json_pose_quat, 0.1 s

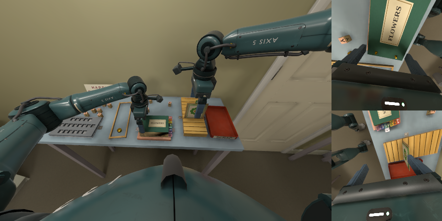R 443 -98 1070, -1 1 -100, 100 1 -1, 110. L 461 131 925, 0 0 -100, -100 -3 0, 110. Base. Head 3 46. Camera 110 4 1370, 70 3 -72, 5 -100 0
{"right": {"position": [0.443, -0.098, 1.070], "rotation": [0.005, -0.704, -0.710, 0.000], "gripper": 0.110}, "left": {"position": [0.461, 0.131, 0.925], "rotation": [0.001, 0.718, -0.696, -0.002], "gripper": 0.110}, "base": [0.000, 0.000, 0.000], "head": [0.050, 0.801]}

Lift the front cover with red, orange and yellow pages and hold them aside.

{"right": {"rotation": [0.006, -0.703, -0.711, -0.001]}, "left": {"position": [0.461, 0.131, 0.919]}, "head": [0.048, 0.800]}
